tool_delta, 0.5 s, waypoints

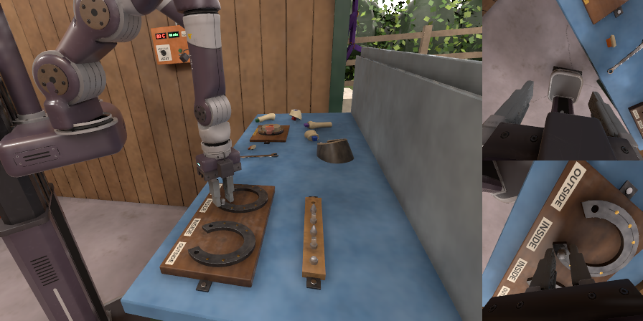R -73 344 553, -1 100 0, 86 1 51, 25. L -146 152 1068, 0 100 0, 52 0 -85, 94. Base. Camera 390, -3 40 91, 100 8 0

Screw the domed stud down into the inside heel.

R501498500500500362500 L500499500500500500500 B501500501
